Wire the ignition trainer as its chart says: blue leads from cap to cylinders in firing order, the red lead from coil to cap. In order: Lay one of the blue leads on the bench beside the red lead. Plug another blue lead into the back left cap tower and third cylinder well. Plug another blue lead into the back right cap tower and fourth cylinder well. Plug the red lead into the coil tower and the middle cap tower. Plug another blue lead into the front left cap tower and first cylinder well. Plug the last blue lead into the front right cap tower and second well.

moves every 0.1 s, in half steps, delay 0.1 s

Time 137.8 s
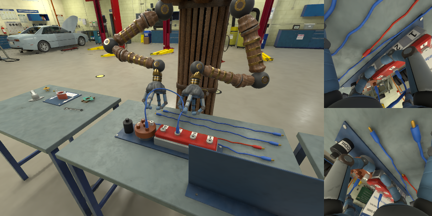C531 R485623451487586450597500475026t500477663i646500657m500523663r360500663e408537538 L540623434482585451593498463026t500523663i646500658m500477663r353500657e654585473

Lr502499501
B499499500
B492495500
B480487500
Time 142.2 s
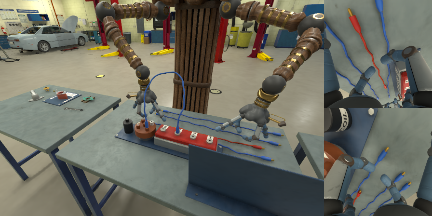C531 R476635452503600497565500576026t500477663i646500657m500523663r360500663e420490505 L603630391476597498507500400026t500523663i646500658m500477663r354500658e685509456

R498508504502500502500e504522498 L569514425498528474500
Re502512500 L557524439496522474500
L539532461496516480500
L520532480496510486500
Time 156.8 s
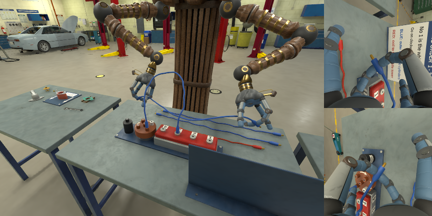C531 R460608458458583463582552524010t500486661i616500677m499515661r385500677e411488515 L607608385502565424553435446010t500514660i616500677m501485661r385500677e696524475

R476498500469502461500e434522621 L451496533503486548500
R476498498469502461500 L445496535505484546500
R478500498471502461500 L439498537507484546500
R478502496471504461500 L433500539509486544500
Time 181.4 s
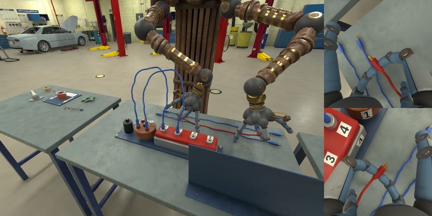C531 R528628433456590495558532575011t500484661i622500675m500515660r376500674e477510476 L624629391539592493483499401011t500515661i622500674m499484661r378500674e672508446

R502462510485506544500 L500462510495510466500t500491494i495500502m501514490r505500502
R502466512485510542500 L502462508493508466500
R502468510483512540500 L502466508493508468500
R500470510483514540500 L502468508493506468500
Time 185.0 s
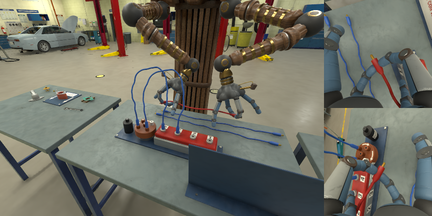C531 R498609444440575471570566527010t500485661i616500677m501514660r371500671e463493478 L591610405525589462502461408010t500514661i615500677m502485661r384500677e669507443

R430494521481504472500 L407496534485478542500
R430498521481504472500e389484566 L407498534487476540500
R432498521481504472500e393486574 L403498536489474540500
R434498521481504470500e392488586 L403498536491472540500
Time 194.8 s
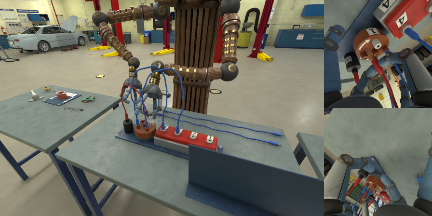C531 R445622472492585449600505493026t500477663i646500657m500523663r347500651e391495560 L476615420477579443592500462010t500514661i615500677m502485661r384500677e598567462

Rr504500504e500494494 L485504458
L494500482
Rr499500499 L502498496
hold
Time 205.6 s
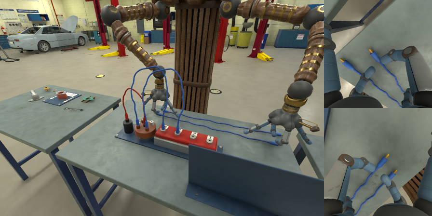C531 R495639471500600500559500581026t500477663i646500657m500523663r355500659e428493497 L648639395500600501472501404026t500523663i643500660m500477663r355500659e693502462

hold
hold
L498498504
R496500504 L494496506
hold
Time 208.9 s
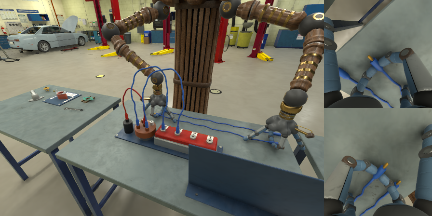C531 R492648471500600500560500580011t500484661i635500667m500515661r366500667e420513511 L648648396499600500474499403011t500515661i634500668m500485661r366500668e692509462

R502448502507512534500i494500504m501486491 L500446504477486472500i492500505e506474498
R502456502507504542500i495500503r497499498 L498452504473494467500i493500504e502494500
R502460502507500546500i495500503 L498458504471498467500i494500503e500508502
R502460502505500546500 L500460502469500467500e494508496
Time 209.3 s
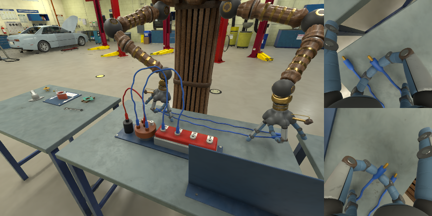C531 R491638471477597505566512574011t500485661i628500672m499515661r375500674e430508499 L649638396518597485483488402011t500515661i626500673m500485661r370500671e695505465

R500462502501502546500i497500502 L500462502467498469500i495500502r501500500
R498464504499504546500 L498464504465496471500i495500502
R500468504499504544500 L500468504465494471500
R500470504499506544500 L500470504463494473500i496500502r504500502
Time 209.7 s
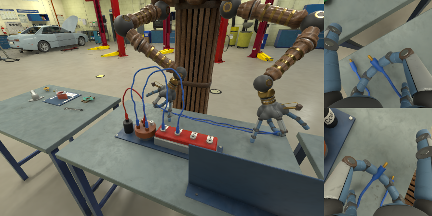C531 R491629471446584507560532574010t500485661i624500674m500515661r374500673e449505485 L650629395539584462480468407011t500515661i620500675m500485661r372500671e694507464

R498470504497510544500i501500499r497500498 L500470504463490473500m500514491r507500504
R498470504495512544500 L502468502465488473500
R496468504495514544500 L502466502464484475500r506500503
R496468504493514540500t500509494i498500501m499486490e574520485 L504466502466482477500
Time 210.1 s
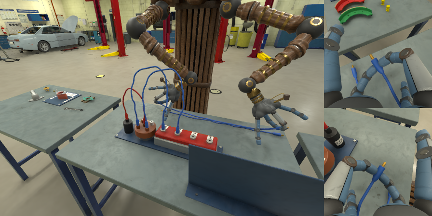C531 R490622471422562511551552569010t500485661i624500674m501515661r374500673e467509479 L650622394555563445478448418010t500515661i616500677m500485661r377500674e689514461

R496478504496510526500 L502478504478488484500
R496488504500506512500 L502490504490494490500t500491494r503500501
R496496504500502504500i497500501 L502494502
L502496502498498498500r503500501
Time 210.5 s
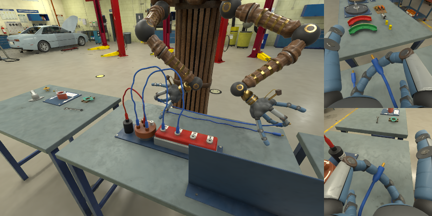C531 R489616472412546516544563564010t500485661i623500674m500515661r374500673e477512477 L651617394566546441478436426010t500515661i616500677m500485661r381500676e683520459

hold
Ri497500501
Ri496500502
hold
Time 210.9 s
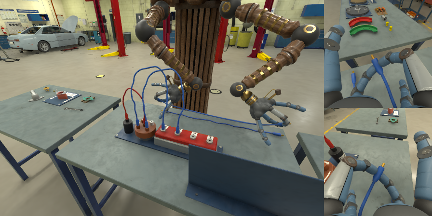C531 R489616472412545516544563564010t500485661i620500675m499515661r374500673e478512477 L651616394567545441479436426010t500515661i616500677m500485661r384500677e683521459

hold
hold
hold
hold
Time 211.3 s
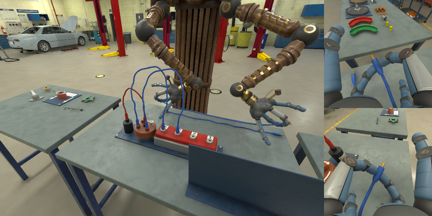C531 R489616472412545516544563564010t500485661i616500677m499515661r374500673e478512477 L651616394567545441478436426010t500515661i616500677m500485661r384500677e683521459

hold
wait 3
Rt500511492m501483487 Lt500490493m500517487
Rt500513490m501479483 Lt500487490m500521483
R498498502496500498500t500514490m501478483 L498496502498500504500m500522482
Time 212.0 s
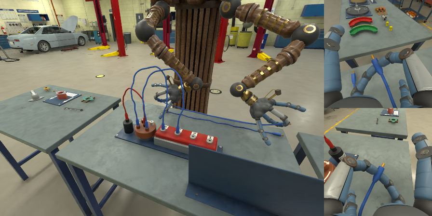C531 R489616472412545516544563564010t500485661i616500677m500515661r374500673e478512477 L651616394567545441479436426010t500515661i616500677m500485661r384500677e683521459

R496494502492500496500 L494494502496502512500t500487490
R492490500478500490500m500478483 L488488504492504526500
R488488498464498483500 L482486506487504540500
R486486498460498479500 L480484506485504548500
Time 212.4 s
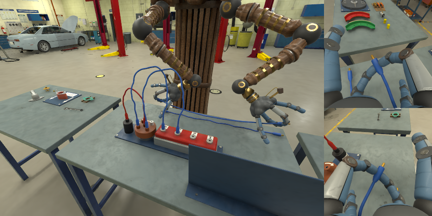C531 R488615470415552509547568556010t500485661i616500677m500515661r374500673e474509477 L649615394559552438487430430010t500514661i616500677m501485661r384500677e687519462

R486486498460498477500 L480484506487504550500
R484486496460500475500 L476484504489504548500
R484488494460502475500e442466517 L474486504489502548500
R486490494460504475500 L470488503489498550500
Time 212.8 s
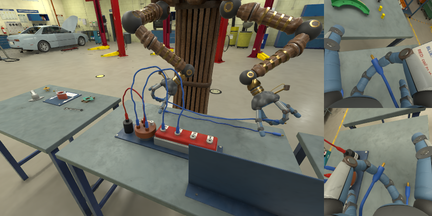C531 R486613469425566490560573534010t500485662i616500677m500515661r373500673e460501480 L644613394537563432512424436010t500514661i616500677m501485661r384500677e699516475

R486490492462504475500 L468490505489496552500
R486492492465506473500 L466490505491494550500
R486492492463508473500 L464490507493492550500e519536570
R486492490463510471500 L460490507493490550500
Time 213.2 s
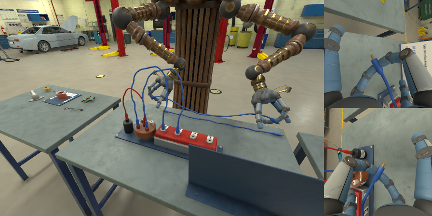C531 R483612466438574473574566511010t500485662i616500677m501514661r373500673e446496485 L636611394516568429543430443010t500514661i616500677m501485661r384500677e707520490

R488494490467510471500 L458492507495490548500
R486494488467512469500e437500545 L456492507497488548500
R486496486467512467500e437502549 L454492507501486548500e499528532
R488496486469512465500 L448492509503486548500e498512512
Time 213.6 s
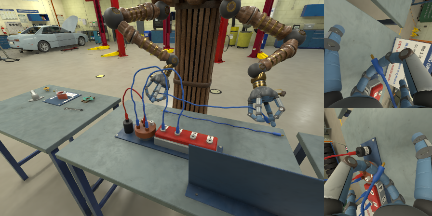C531 R481611462452577458587548488010t500485662i616500677m501514661r373500673e432496494 L626610395498569428571450450010t500514661i616500677m501485661r384500677e709529504

R490496484469512465500 L442494509505486548500e498504498
R490496478471512463500 L430494513507488546500e492512494
R496496474473510463500 L418496516507488544500e482536500
R509498466477506472500t500515488i499500500 L400496522505490536500e464564499
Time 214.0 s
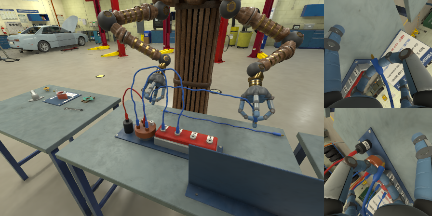C531 R480610457468577444594519471010t500485662i616500677m501514661r373500673e418498507 L612609397481569430588481457010t500514661i616500677m501485661r384500677e708532506

R519500462482504480500 L383498528504494526500e448580491
R521500464490502488500 L377500528502498514500e438582477
R521500468496500494500 L377500526502500508500e429578465
R523502450498500496500 L380502516502500504500e423568453
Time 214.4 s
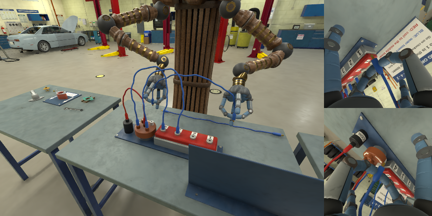C531 R484610448476574437594503467009t500485662i615500677m501514661r373500673e414503513 L586609403472567431592498461010t500515661i616500677m501485661r384500677e698548504

R525506430500500496500 L390504498504500502500e417554438
R512512420502500496500 L415508468506500500500e423534429
R495514422504500496500 L439508445508500496500e427528435
R485510436 L455508435510502496500e435516437
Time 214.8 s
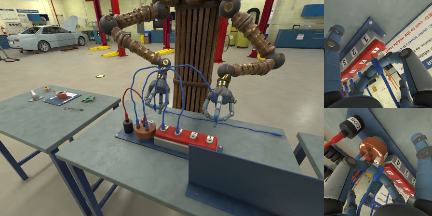C531 R488612432477575438594501466009t500485662i615500677m501514661r373500673e420504507 L565611399472569434592500461010t500515661i616500677m501485661r384500677e681559492

R485506454502498498500 L463510431510502496500
R485506464504498498500 L469508429508500496500
R485506466 L473508431508500496500
R487504472502500498500 L479504444506500496500
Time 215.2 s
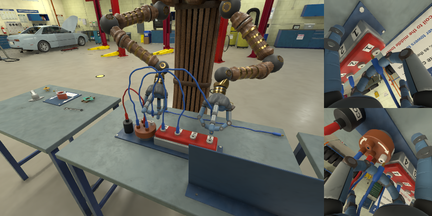C531 R484615421479577440594501467009t500485662i615500677m501514661r373500672e422503505 L557614383474576440592500460010t500515661i616500677m501485661r384500677e668560477

R492502482 L485502462
R496500494 L492498482500500500500
hold
hold
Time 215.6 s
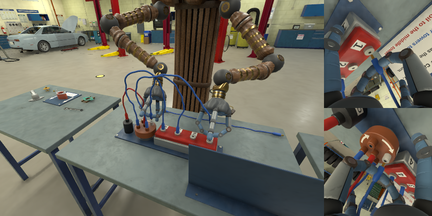C531 R483616417479578441594500467009t500485662i615500677m501514661r373500672e423503504 L554615376475578442592500460010t500515661i616500677m501485661r384500677e662557469

hold
hold
hold
hold
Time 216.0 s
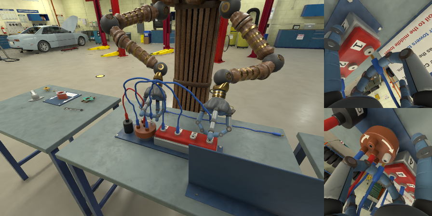C531 R483615417479578441594500467009t500485662i615500677m501514661r373500672e423503504 L554615376475577442592500460010t500515661i616500677m501485661r384500677e662557469

hold
hold
hold
L500498502
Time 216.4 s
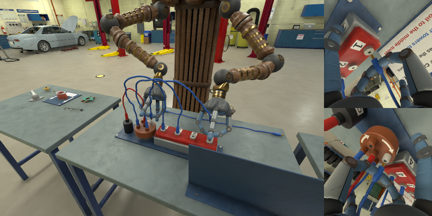C531 R483615417479578441594500467009t500485662i615500677m501514661r373500673e423503504 L554615376475577442592500460010t500515661i616500677m501485661r384500677e662557469

hold
hold
hold
hold
hold
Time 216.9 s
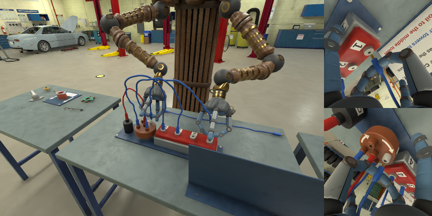C531 R483615417479578441594500467009t500485662i615500677m501514661r373500673e423503504 L554615376475577442592500460010t500515661i616500677m501485661r384500677e663557469

hold
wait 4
R500500502498502502500 L498500504
R502502500494502506500 L498504504498500502500
R502508500492502508500 L498508504498502504500
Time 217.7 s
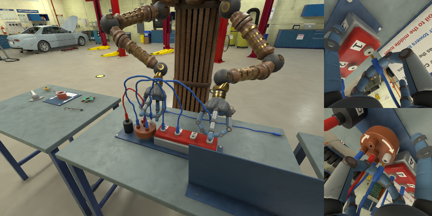C531 R483616417479578441594500466009t500485662i615500677m501514661r373500672e423504504 L554615376475577442592500460010t500515661i616500677m501485661r384500677e662557469

R502510500492504506500e516520490 L498510506498502504500
R500510502e512512492 L500510506
R500508504 L500508504
R500506504 L502506506
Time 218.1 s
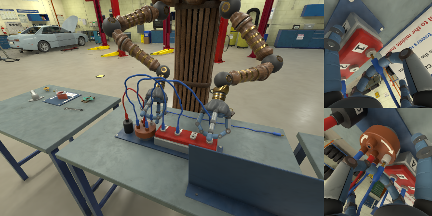C531 R483618417474574438593503464009t500485662i615500677m500514661r373500672e426507502 L554618376472576441591502460010t500515661i616500677m501485661r384500677e663559471

R500506504 L502504508
R500504504 L502502508
R500502504 L500502508
hold
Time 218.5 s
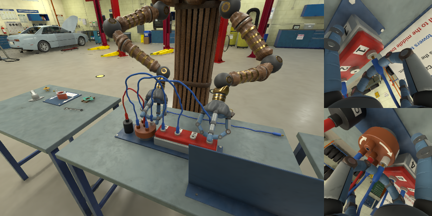C531 R483619417474574437593503464009t500485662i615500677m500514661r373500672e426508502 L554619377472576441591502460010t500515661i616500677m500485661r384500677e663560472

hold
hold
hold
hold
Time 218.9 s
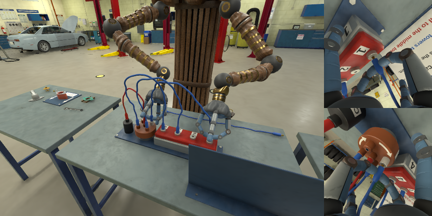C531 R483619417474574438593503464009t500485662i615500677m500514661r373500672e426508502 L554619377472576441591502460010t500515661i616500677m499485661r384500677e663560472

L500500506
R500500502t500518486m500474478 Lt500483486m501525478
R500502504t500519484m500472476 L498504508t500482485m501527476
R500506506 L498506508
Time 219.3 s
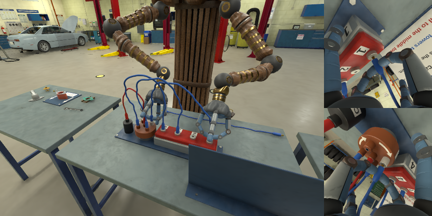C531 R483619417474574437593503464009t500485662i615500677m500514661r373500672e426508502 L554619377472576441591502460010t500515661i616500677m499485661r384500677e663560473

R500510504m500472475 L498512508
R500514504 L498518508t500481485
R500518504 L498518508
R500522504 L498520508
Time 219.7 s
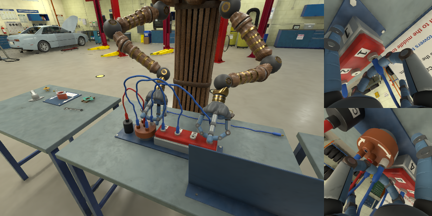C531 R483621417474573437593503464009t500485662i615500677m499514660r373500672e426510503 L554621377472576441591502460010t500515661i616500677m498485661r384500677e663561473

R502522502 L498524506
R502526502 L498522506
hold
Rm503473478
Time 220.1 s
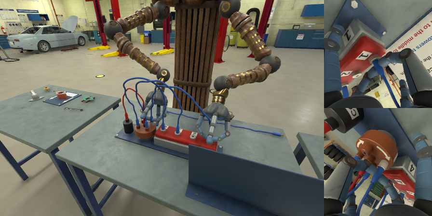C531 R483622417474573437593502464009t500485661i615500677m497513659r373500672e427511503 L554622377472575440591502459010t500515662i616500677m496486660r384500677e662561474

hold
R502518502
hold
hold
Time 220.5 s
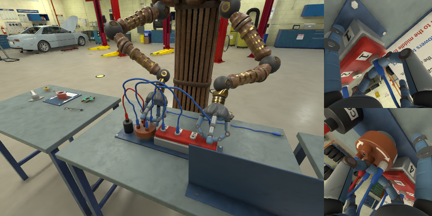C531 R483623417474573437593503464009t500485661i615500677m495513659r373500672e427512503 L554623377472575440591501459010t500515662i616500677m495486660r384500677e662561473

R502506502 L498508506
R502498502500500500500 L498498506
R502496502 L498496506
R502494502e504492494 L498494506
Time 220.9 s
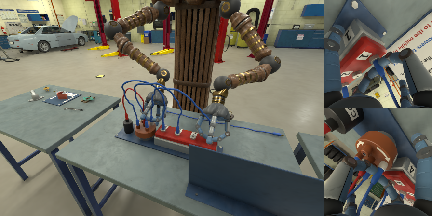C531 R483623417474574437593503464009t500485661i615500677m496513659r373499672e427511503 L554623377473576441591501460010t500515662i616500677m495486660r384500677e662561473

Re504492494 L498494506
hold
R502496502
R502496502
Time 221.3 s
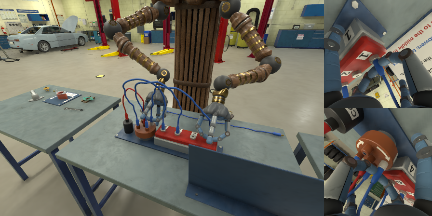C531 R483622417474573437593503464009t500485662i615500677m497513660r373499672e427510502 L554622377473576441592502460010t500515662i616500677m496486660r384500677e663561473

hold
hold
hold
hold
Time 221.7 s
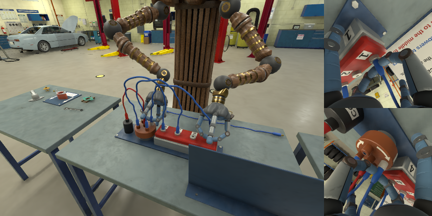C531 R483622417474573437593503464009t500485662i615500677m497513660r373499672e427510502 L554622377473576441592502460010t500515662i616500677m496486660r384500677e663561474

L500496504
hold
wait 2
Rt500519484i502500499m503474477r497501498 L498496504i501500499m504527477r499500500
Rt500512490i511500495m503483486r491501494 Lt500489489i510500495m503517486r490500495
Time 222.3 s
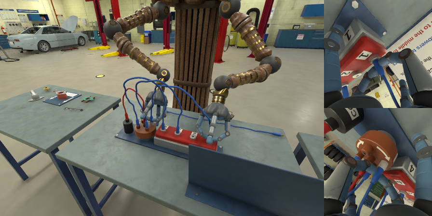C531 R483622417474573437593503464009t500485662i615500677m497513660r373499672e427510502 L554622377472576441591502460010t500515662i616500677m496486660r384500677e663561474

R500496502t500500497i521500489m503499497 Lt500501497i523500486m503502498r483500491
Rt500493500i519500489m503509502r485500488 Lt500507500i523500486m503492502r479500487
Rt500493501i516500489m503510503r487500489 L502496504t500508501m504490503r479500486
R500496508t500493501m502510503r487500489 L504496506t500507501i512500491m504490503r480500484
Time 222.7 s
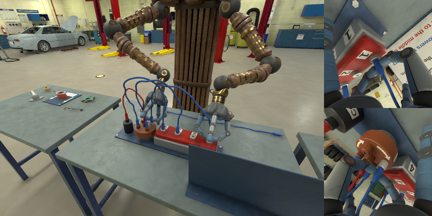C531 R483622417474573437593503464017t500481661i635500667m499517661r364500666e427510502 L554622378472576441591502460017t500519662i636500665m498483661r366500667e663561473

R506490524t500497501i508500493m501505502r488500489 L510490522t500503501i508500494m502496502r483500485
R511486544t500500501i506500495m500501500r488500488 L519484540r488500489
R523488572502500500500t500501500m500499500r490500489e490502510 L541484563t500499500m499501500
R532494597504500498500i505500496r490500489e492510512 L560492581500498498500t500499500r498500498
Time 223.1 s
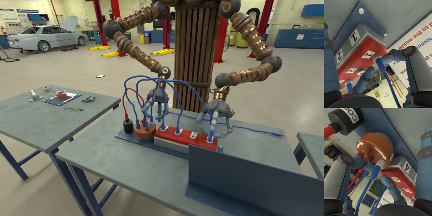C531 R485620424474574437593503464028t500476663i638500665m500524663r355500659e425510504 L558620383472576441591502460028t500524663i645500658m501476663r348500651e666561477

R538504611514500494500i505500496r491500490e490506512 L570500595506500496500r503500503
R538514615524496492500i505500496r497500497e490498510 L568506603512502494500r507500507
R532518601528480493500i505500495r499500500 L566512605518504492500r507500507
R526518583524464494500r501500501 L566516599522510488500e561456529
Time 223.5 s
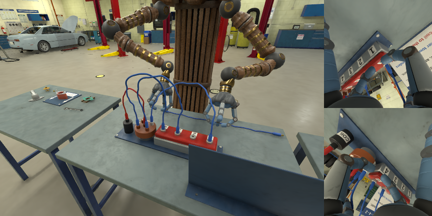C531 R494622448480582446595503468026t500477663i643500661m500523663r352500655e422510507 L573620405474579445591502459027t500523663i645500659m500477663r351500654e681560492

R519516562518456496500i504500496r503500502 L577516567520524488500e568440523
R515512546514456496500r504501503 L587514536516536490500e569434529
R511510538512454498500i505500496r504501504e478470516 L594512514512544494500e566426523
R511510536510454498500i505500496r503501503e476480522 L594510502508548494500e564402495
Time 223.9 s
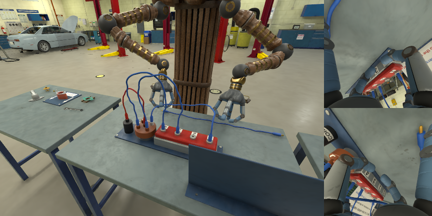C531 R499625460498588453600503500026t500477663i642500661m500523663r354500657e418503509 L590624418471587461581501442027t500523663i645500659m500477663r354500657e695548500

R511510534510454498500e480480518 L596508496506548494500e559374465
R509508532510452500500i501500499e490472506 L598506494506548494500e547362451
R509508532512452502500i501500499e500468494 L598506492506548492500e531368445
R511510534516454504500e508468484 L598506490506548490500e515388446
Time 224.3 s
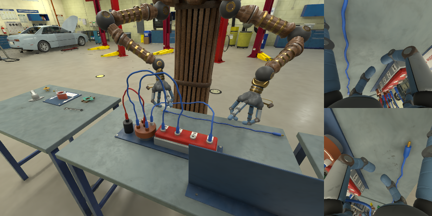C531 R502627468513591462593502536026t500477663i645500659m500523663r355500659e414498512 L611627418464590476555500417027t500523663i645500659m500477663r354500657e708524497

R511510536518456508500e521466470 L598506492506546488500
R513508536520458512500r499500500e535466457 L598504494506546486500
R513508534522460516500e545470449 L600506496504546482500
R513510534522460518500e557478443 L598506494502544476500
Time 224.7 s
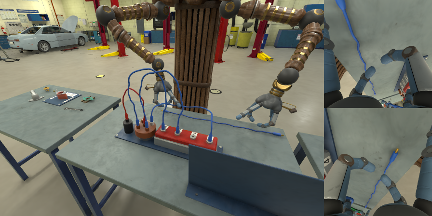C531 R505630475516597480576501565026t500477663i645500659m500523663r354500657e418492507 L633629416467594493523500403027t500523663i645500659m500477663r354500657e711504489

R511520532522464520500e555502449 L596508496503542472500
R509534528520470522500r499502499e551534459 L594510498501540470500
R510536522516478518500r499505499e543548471 L584518500499536470500
R508530518510484512500r499508499e528540483 L568528499497530472500
